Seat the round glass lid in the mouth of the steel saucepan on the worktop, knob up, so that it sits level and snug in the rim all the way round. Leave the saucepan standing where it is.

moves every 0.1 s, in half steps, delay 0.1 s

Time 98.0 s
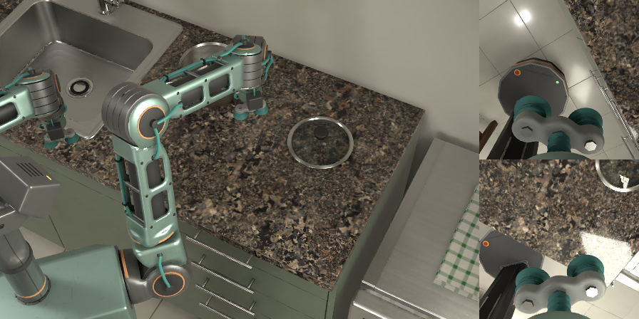C554 R493823516501600500596499528040e445752457 L382843514500600500596500528040e339773455

hold
R506508503501504499500
R515522508504510499500 L500500500
R524538514506516500500
R533550518508520500500
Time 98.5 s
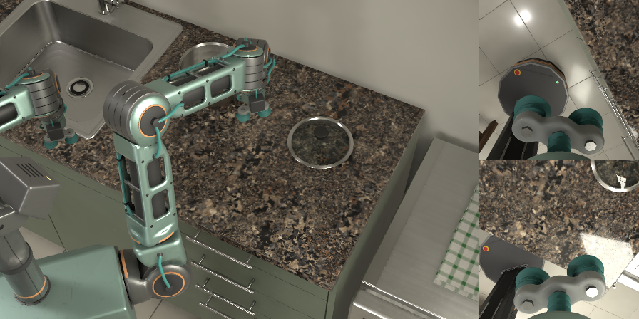C554 R495826517501600502597498523040e446753459 L382843514500600500596500528040e339773455

R542562524511526498500
R549574526513530496500
R549578528513532496500
R549580528514534498500
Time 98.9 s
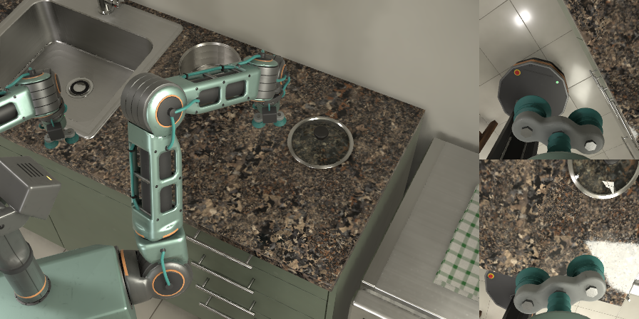C554 R505841522503599510600496503040e452756466 L382843514500600500596500528040e339773455

R549580528514534498500
R549582528514534498500
R546582528516534496500
R546582528516534496500
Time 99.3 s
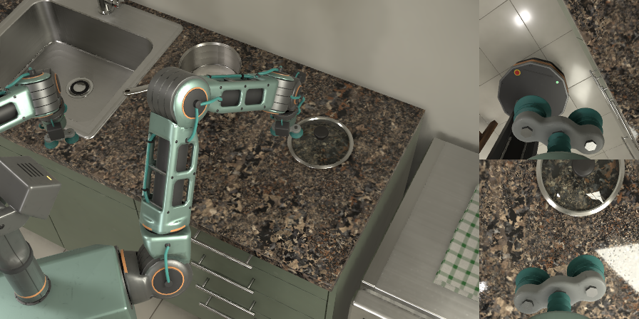C554 R515859529508598518597496477040e462763476 L382843514500600500596500528040e339773455

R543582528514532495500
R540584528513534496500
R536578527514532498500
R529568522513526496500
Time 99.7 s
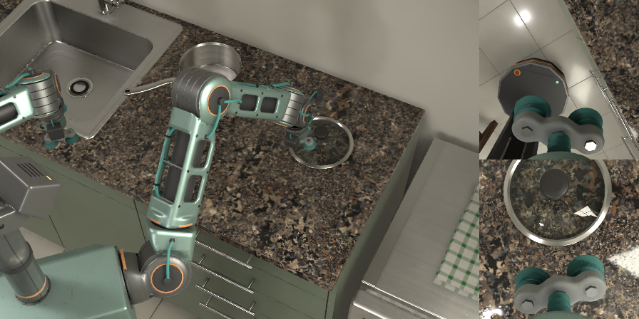C554 R525877536515596525588498453040e472773485 L382843514500600500596500528040e339773455

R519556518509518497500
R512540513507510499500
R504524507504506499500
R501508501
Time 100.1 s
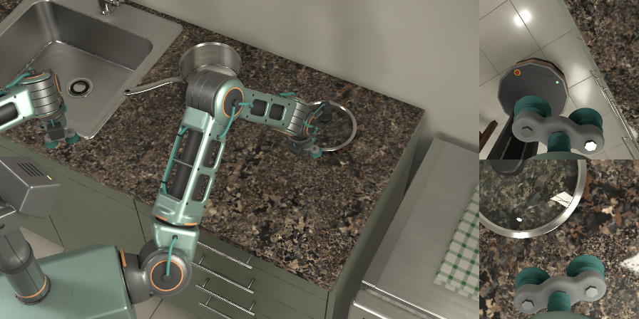C554 R529888539519594528582500443040e477781491 L382843514500600500596500528040e339773455

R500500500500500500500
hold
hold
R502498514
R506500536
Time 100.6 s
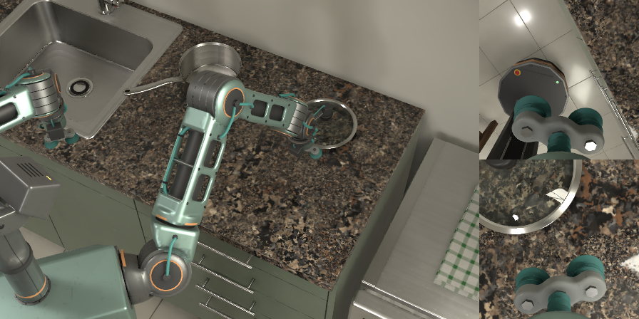C554 R529889539519594528582500443040e478782492 L382843514500600500596500528040e339773455

R508504553
R511506561
R514514561
R515524557
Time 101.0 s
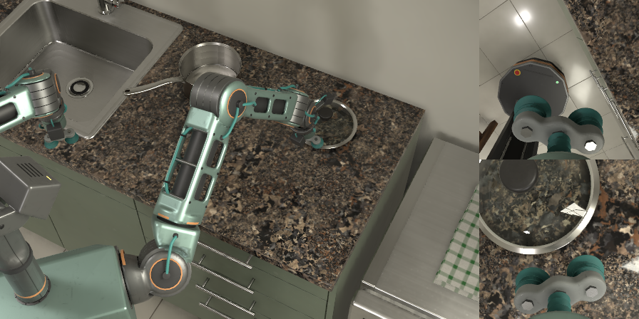C554 R530889550519594528582500443040e479788495 L382843514500600500596500528040e339773455

R515532546501500499500
R512538530501500499460
R509534516
R507526510
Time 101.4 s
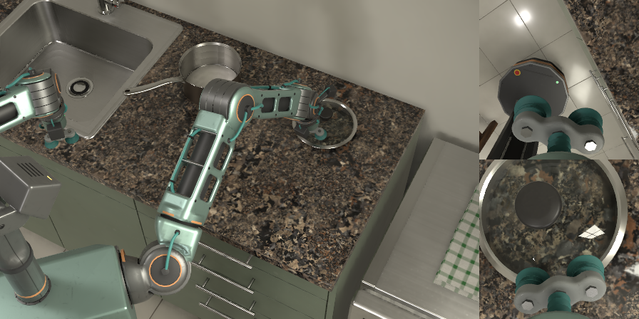C554 R533896560519594528582500443040e483798500 L382843514500600500596500528040e339773455

R503518506
R503512503
R501508501
hold
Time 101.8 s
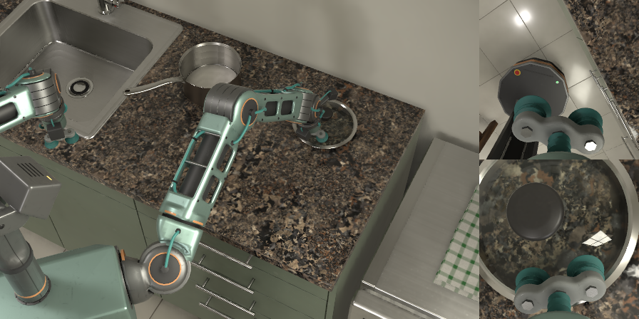C554 R534901562520594528582500443000e484802501 L382843514500600500596500528040e339773455

hold
hold
R500498500
R500488500
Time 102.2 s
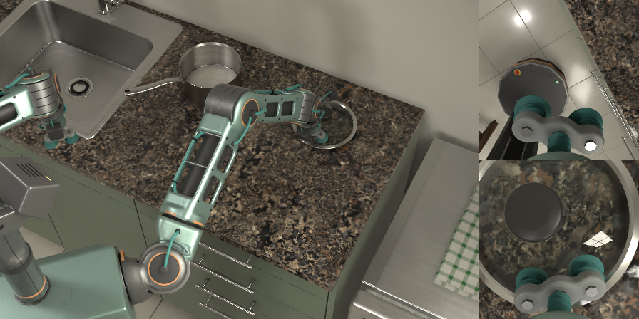C554 R534901562519594528582500443000e485803501 L382843514500600500596500528040e339773455

R499472501
R494452503
R489434505501498499500e479460489
R476420512501490499500e472454488
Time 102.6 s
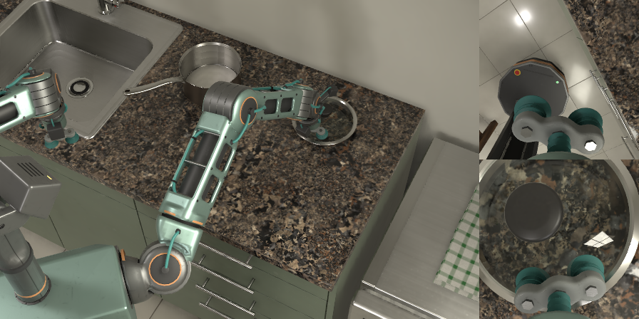C554 R534896562519594528582500443000e484799500 L382843514500600500596500528040e339773455

R463416521500484500500
R445426529500484500500
R432440536501482499500
R424454541501482499500
